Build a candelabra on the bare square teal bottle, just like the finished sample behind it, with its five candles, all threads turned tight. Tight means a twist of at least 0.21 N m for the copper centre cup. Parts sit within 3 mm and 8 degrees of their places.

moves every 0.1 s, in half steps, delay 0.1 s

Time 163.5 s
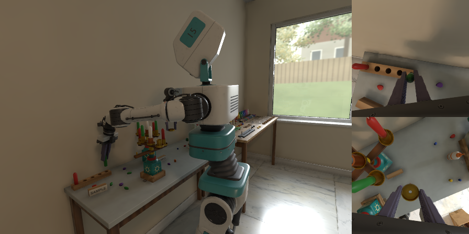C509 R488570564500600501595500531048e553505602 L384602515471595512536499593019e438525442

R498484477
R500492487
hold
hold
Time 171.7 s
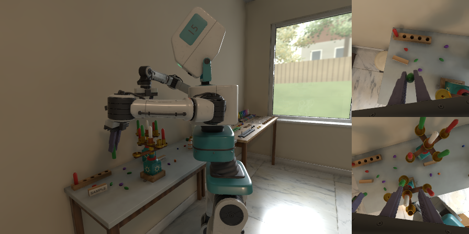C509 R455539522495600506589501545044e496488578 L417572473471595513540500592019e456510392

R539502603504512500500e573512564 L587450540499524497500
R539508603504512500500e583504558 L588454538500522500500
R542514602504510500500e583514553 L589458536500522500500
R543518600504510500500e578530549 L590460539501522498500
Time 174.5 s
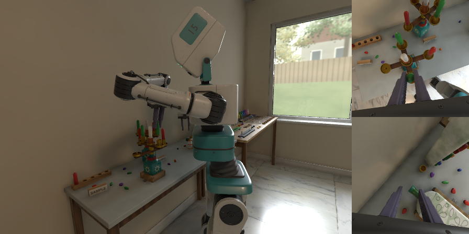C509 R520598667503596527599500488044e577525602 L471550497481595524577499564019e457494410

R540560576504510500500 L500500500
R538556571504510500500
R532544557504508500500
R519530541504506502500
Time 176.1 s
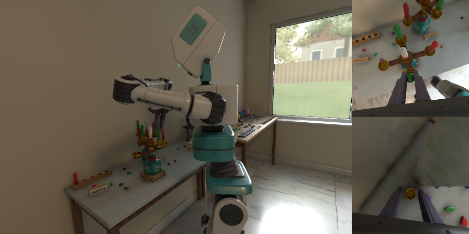C509 R532624687506595530598501478044e553521607 L472557494481595524577499564019e456497409

L500528500
L500518500
R502500501500500500460
R500500500500500500490
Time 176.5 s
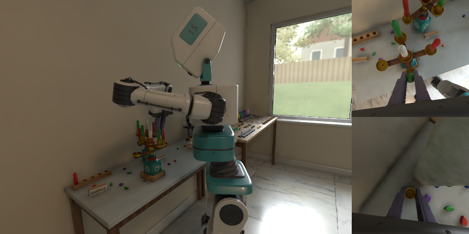C509 R532624687506595530598501478027e553521607 L472561494481595524577499564019e456500409

R500500500500500500490
R500500500500500500490
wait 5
L500502500500500500514
hold
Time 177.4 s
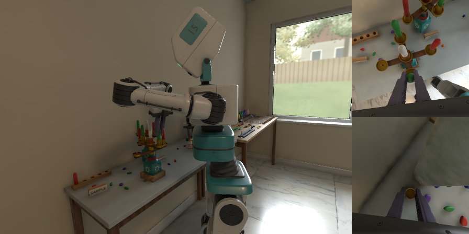C509 R532624687506595530598501478027e553521607 L472561494480595524577499564019e456500409

hold
hold
hold
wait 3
R498478499 L500476500
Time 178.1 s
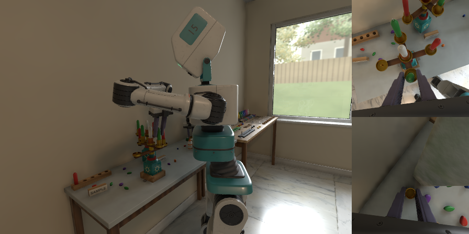C509 R532624687506595530598500478027e553521607 L472562494480595524577499564033e456500409

R496456494500498500500 L500452500
R488440480499494502500e572504492 L500438500
R479428471500490500500e572506487 L500438500
R468422457501488498500e566508484 L496454495
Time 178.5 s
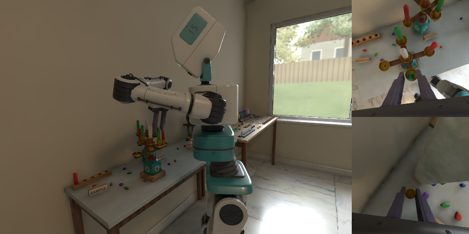C509 R531616685505595530598501480027e563521606 L472553494481595524577499564033e457495409

R463422445501486498500e558506483 L490472488500496500500
R458424438500486500500e543504486 L480480469500492500500
R454428432498486499500 L468488452500486500500
R452434426498486499500 L453498433500480500500
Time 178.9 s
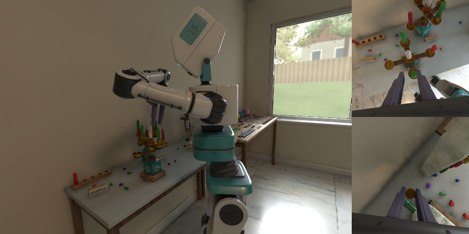C509 R523598674502595531599501490027e576523603 L470545491480595524575499567033e458492405

R452440422498484499500 L442504424500478500500
R453442420498484499500 L438512419500476500500
R451444419498486499500e497504501 L437518416497474501500
R451448416498486499500 L438526419497474501500
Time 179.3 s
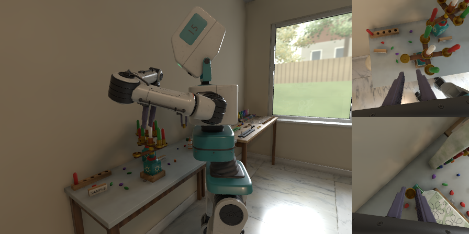C509 R513584658499595532600501501027e580522601 L458546475476595521563499578033e460496389

R449448416498484499500 L437532421500474500500e525524430
R450450414496484498500 L437534421500474500500
R451452412498486499500 L438538424499476502500
R454454414498486499500 L439542426497476501500
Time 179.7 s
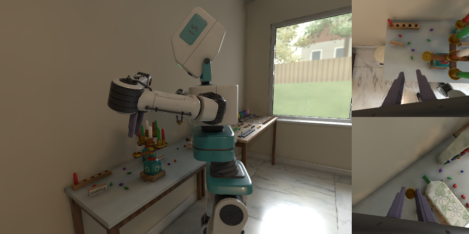C509 R503571640496595531599501511027e578522602 L445552457473595515546499589033e465502373

R454454414498484499500 L439544426500474500500
R452454413498484499500 L441546427500474500500
R453456411498486499500 L441548427499474502500
R454458409498486499500 L441552430499474502500e521522472
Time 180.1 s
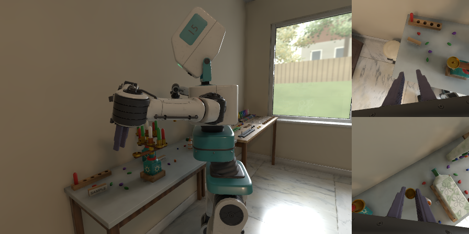C509 R493561621492595531598501522027e570519605 L432562440471595510529499596033e471509362

R456458410498486499500 L442554432499476502500e518520478
R456458410498486499500 L442556432500476500500e515518483
R456460410498486499500 L442556432500474500500
R455462408500486500500e424464499 L445556436499476502500
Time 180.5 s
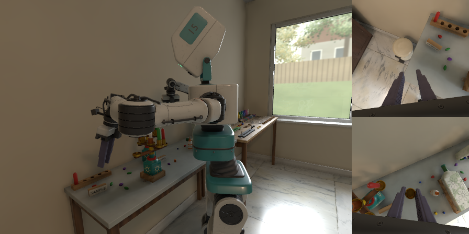C509 R483551601490595529595500532027e555514607 L419574425470595504510499600033e476514357

R455464408499486502500e425454493 L449554442499478502500
R458466407499486502500 L459546452499480502500
R459470405498486499500 L470536467499486502500
R459472405498486499500e422444472 L484518483500492500500
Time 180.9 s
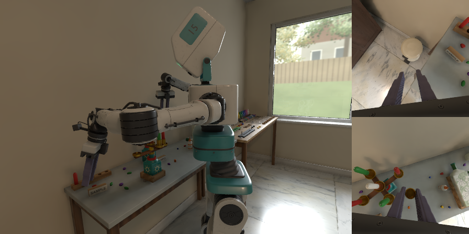C509 R474543580486595529591501542027e538506606 L408586412470595498493500600033e477518355

R457472404498486499500e435428465 L494504495
R460472403499486502500e444420456
R460476403499486502500e445428450
R460480401499486502500e439444444
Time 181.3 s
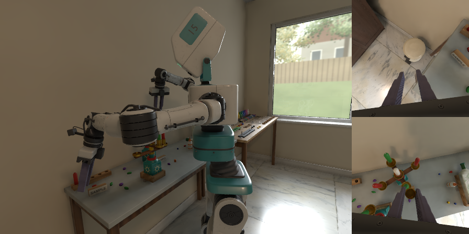C509 R465537559484595527586500551027e522491597 L406588409470595497489500599033e476519356

R460484401497486501500e436458440
R461490400498486499500e435466438
R461494400500486500500e436472432
R462500398499486502500e440480429
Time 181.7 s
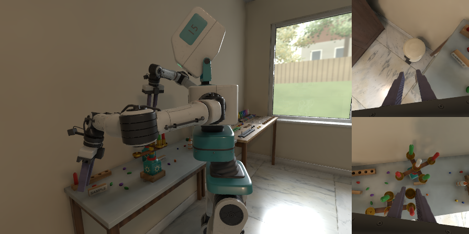C509 R457534537482595525580500560027e508480584 L406588409470595497489500599033e476519356

R462506398499484502500e442486428
R464516399499484502500e445492427
R465524401499486502500e450498425
R468538405499486502500
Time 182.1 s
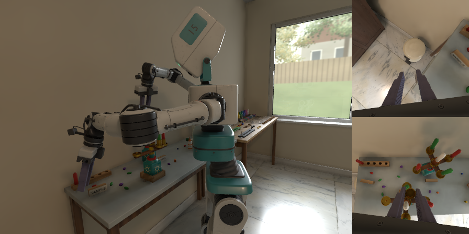C509 R449535514479595523573500568027e495476567 L406588409470595497489500599033e476519356

R471552411497486501500
R476566423497486501500 L500500500
R479578435499486502500
R483590453500486500500
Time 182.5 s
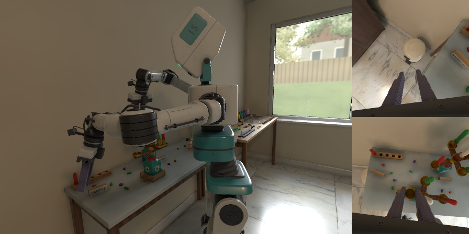C509 R443546494477595520566500575027e485480551 L406588409470595497489500599033e477519356

R490594468500486500500
R495582484499488502500
R497564492499492502500
R499536497498496499500
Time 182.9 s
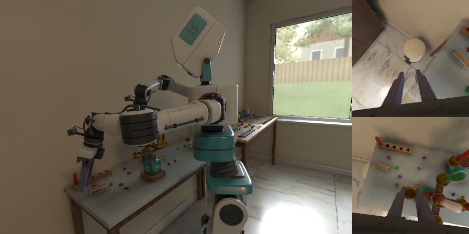C509 R441565486474595518558500582027e479489545 L406588409470595497489500599033e477519356

Re500498500
hold
hold
R505516498
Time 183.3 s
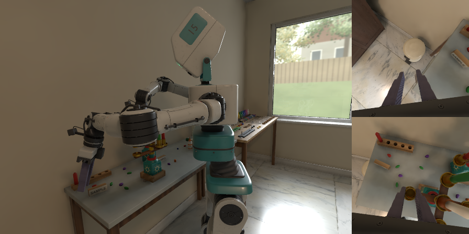C509 R441570486474595517556500583027e478491545 L406588409470595497489500599033e477519356

R509530496
R506530496
R503522499
R500518500
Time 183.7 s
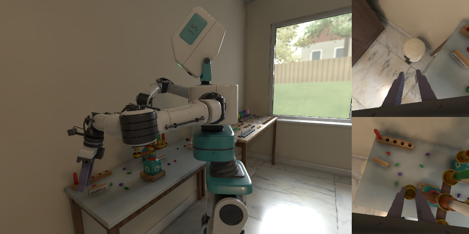C509 R442575485474595517556500583027e477493545 L406588409470595497489500599033e477519356

R500518500
R500520500
R500520500
R500512500
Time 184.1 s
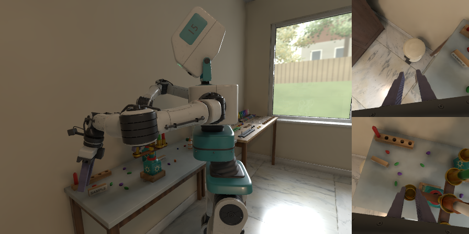C509 R442579486474595517556500583027e477495544 L406588409470595497489500599033e477519356

hold
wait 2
R500502500500500500514
R500500500
hold
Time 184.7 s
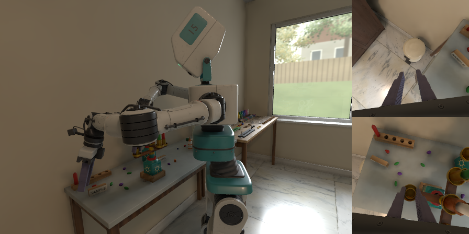C509 R442580485474595517556501583027e476496544 L406588409470595497489500599033e477519356

hold
hold
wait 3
R500480500
R500456500
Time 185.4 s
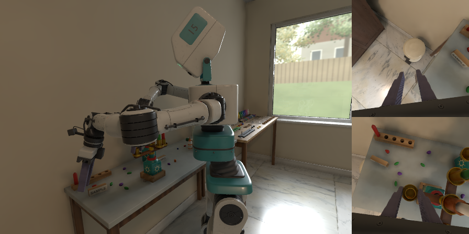C509 R442580486474595517556500583041e476496544 L406588409470595497489500599033e477519356

R500432500
R502418501
R500408500
R500406500
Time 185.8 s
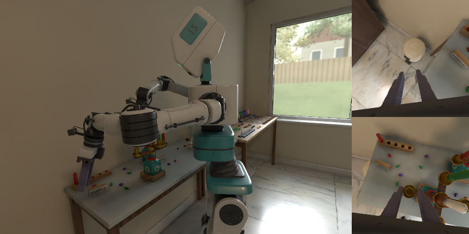C509 R442564486474595517556501583041e479490546 L406588409470595497489500599033e477519356

R500408500
R500416500
R500434500
R500454500
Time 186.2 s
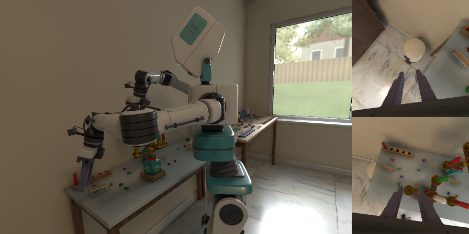C509 R442545486474595517556501583041e483481546 L406588409470595497489500599033e477519356

R500474500
R500488500
hold
hold
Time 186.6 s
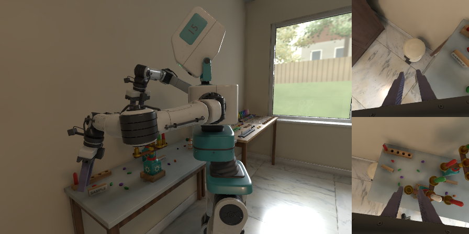C509 R442540486474595517556500583041e484479545 L406588409470595497489500599033e477519356

R500500500
hold
B500500499
B500500492
B500500480
L501500503 B500500466
L500500504 B500500453
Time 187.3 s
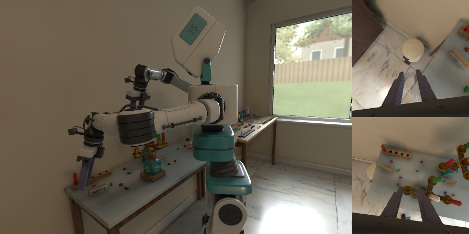C509 R443540488475595518559500581041e486479547 L405588413470595498492500600033e474519358

R501500503 B500500442
L499500502 B500500434
B500500429
B500500427
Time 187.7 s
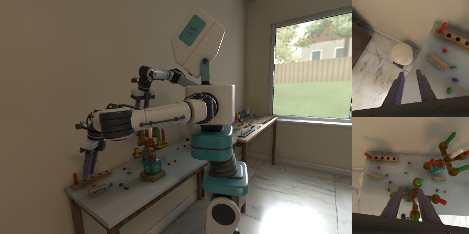C509 R448540507478595522571500570041e501479557 L397588440470595503509500600033e456519373

B500500429
R500500500 B500500433
B500500440
B500500450
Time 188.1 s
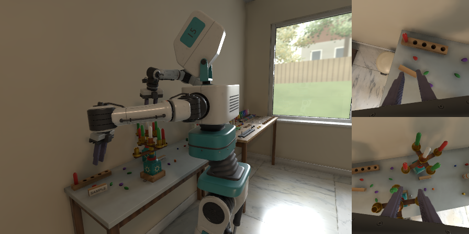C509 R459540529483595526585501553041e521479567 L395588474471595509530500595033e437519397

B500500462
B500500475
L499500497
R497500496 L500500496
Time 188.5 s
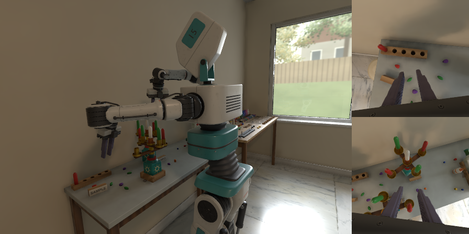C509 R467540540486595528591501542041e533479570 L397588493472595512542500591033e429519411

hold
L500500500
R501500503
hold
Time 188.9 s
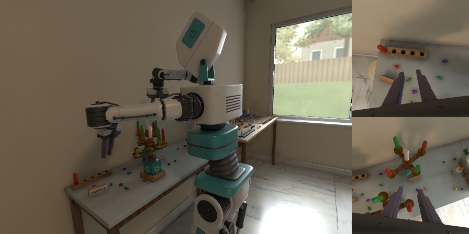C509 R467540540487595528591500542041e533479569 L397588493472595513542500591033e429519411

hold
hold
R511502514 L479506494500494500503
R523504530 L455512486500488500500
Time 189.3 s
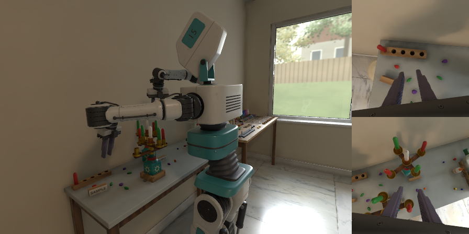C509 R467540540487595528591500542041e533479570 L396588493472595513541500591033e429519411

R534508544 L432518479500482500500
R540508554 L417522473500478500500
R543508558 L409526472500476500500
R541508557 L405526472499476502500
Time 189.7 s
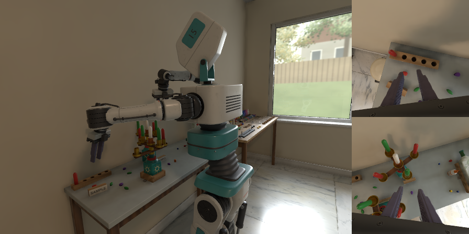C509 R474541551486595528591501542041e541480577 L381593488471595508528500596036e429521413

R534508544 L407526471499476502500
R525506531 L413524473501476503500e494506538
R513502518e518500509 L430520478501482503500
R506500510 L452510484499488502500
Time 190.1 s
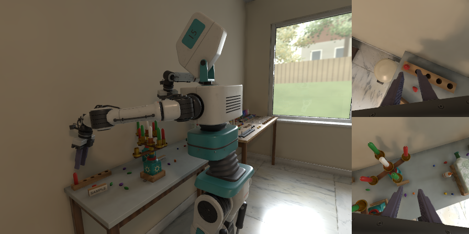C509 R481543559486595528591501542041e550483585 L361598481470595503510500599036e428523420

R503500504 L473506491499492502500
L484504496
hold
hold
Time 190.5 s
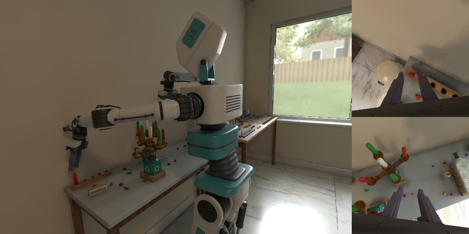C509 R481543560487595528591501542041e551482585 L356600479470595501505500600036e427523425

hold
hold
L500530500
L500558500
L499572502
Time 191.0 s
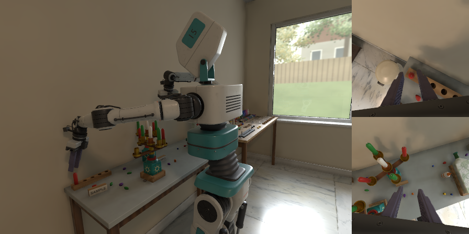C509 R481543560487595528591500542041e551482585 L356602480469595501505500600036e427525425

L497564501
L500544500
L500522500
hold
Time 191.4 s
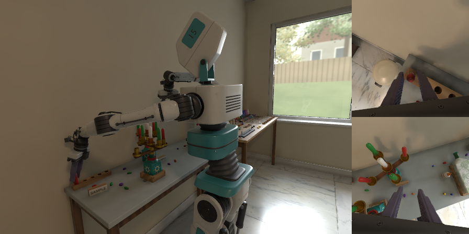C509 R481543560487595528591500542041e551482585 L356615480470595501506501600036e428531428

L500502500
L500500500501500498479
hold
L502502501500500500500
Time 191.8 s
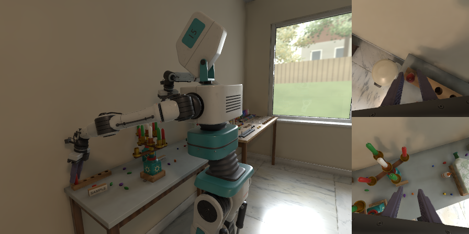C509 R481543560487595528591500542041e551482585 L355616480470595501506500600036e428531429

hold
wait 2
L500502500500500500495
hold
hold
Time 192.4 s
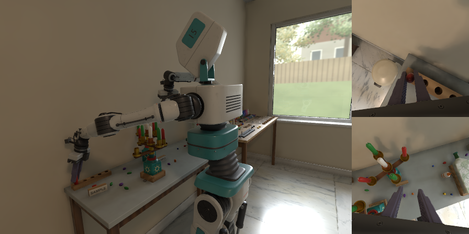C509 R481543560487595528591500542041e551482585 L356616480469595501506500600019e428531429

R500500500 L500478500
L500456500
L503452499
L509462500
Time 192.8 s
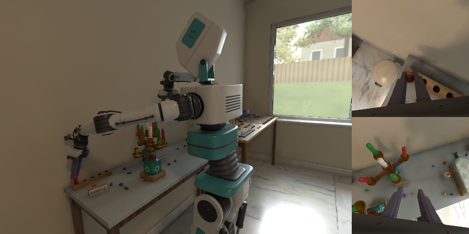C509 R481543560487595528591500542041e551482585 L356610480469595502505500600019e428529427

L524460501
L540454500
L559442503
L574434504e503464454
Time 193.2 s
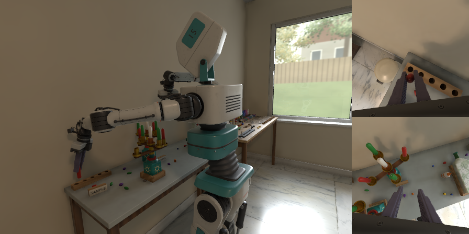C509 R481543560487595528591500542041e551482585 L363601480469595502506500600019e428525421

L582430506
L586432503499498497500
L588434504
L589438505
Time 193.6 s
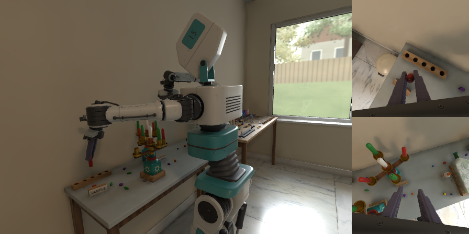C509 R481543560487595528591500542041e552483585 L380586481469595502505500600019e429518412

L591440506
L592442504
L595444503
L597448504
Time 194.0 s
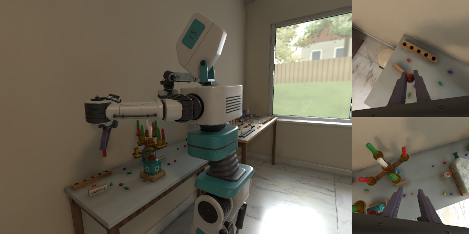C509 R481543560487595528591500542041e551483585 L400572483469595502505500600019e430514407

L600454506e498474513
L602458507
L603464505
L597472504
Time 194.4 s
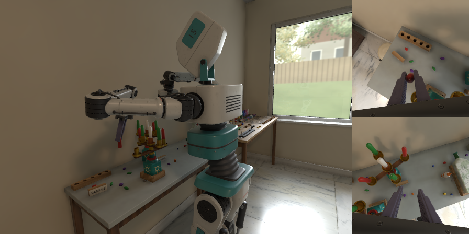C509 R481543560487595528591500542041e551482585 L422562484469595502505500600019e430509409

L577482503
L555492503
L535496502
L519498503
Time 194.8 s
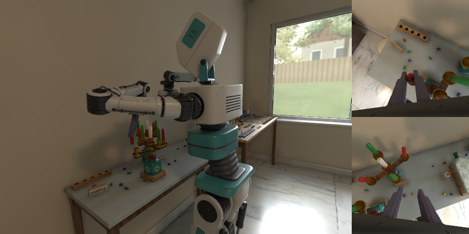C509 R481543560487595528591500542041e551482585 L437559484469595501505500600019e429507415

hold
L502500501
hold
hold
L511514501
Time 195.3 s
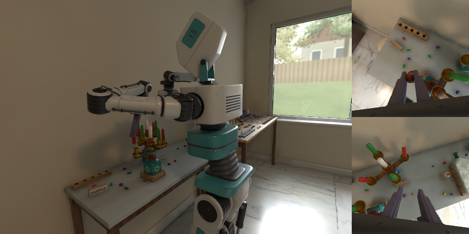C509 R481543560487595528591500542041e551482585 L439559485470595501505500600019e429506416

L517528502
L513528502
L506522501
L503518499
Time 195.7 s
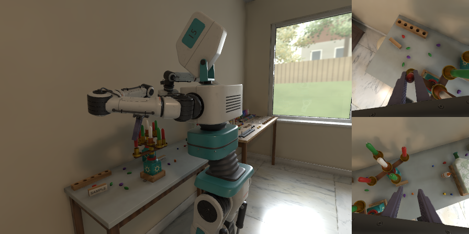C509 R481543560487595528591500542041e551482585 L441564485470595501505500600019e429508417

L501518498
L500524500
L499528502
L500518500
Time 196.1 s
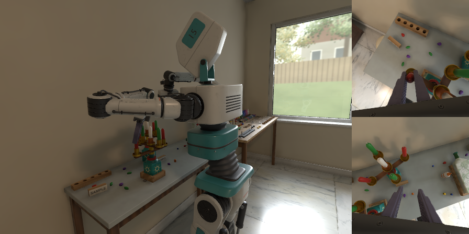C509 R481543560487595528591500542041e551482585 L441569485470595501505500600019e428510417

hold
hold
L500502500500500500514
hold
hold
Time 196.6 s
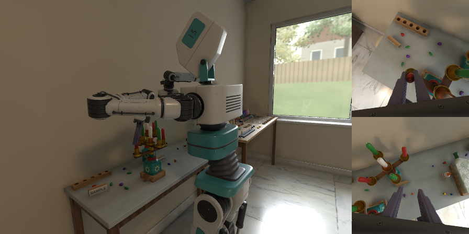C509 R481543560487595528591500542041e551482585 L441570485469595502505500600019e428511417

hold
hold
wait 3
R517500502500500500529 L500476500e501484498
R537500503 L498452499e504468497
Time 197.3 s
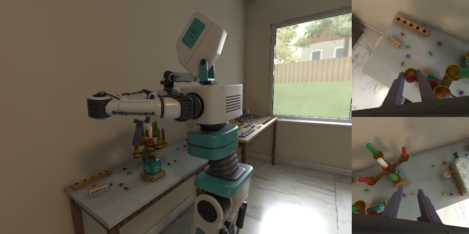C509 R481543560487595528591500542041e551482585 L441570485470595501505500600033e428511417

R552498504 L500438500e504470502
R559500503 L500438500500498500537e505466503
R550500503 L497454496e505468494
R537500503 L492472489e508474484
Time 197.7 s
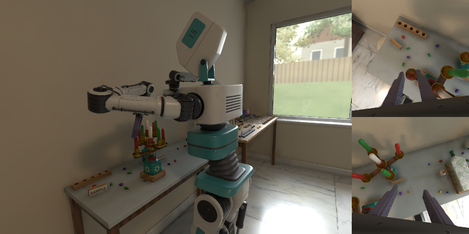C509 R491543561486595528591501542070e560482589 L441558485470595502504500600033e429504417

R521500502 L481482472e511484461
R511500501 L470486453e517496441
R505500498 L459490434
L450494423
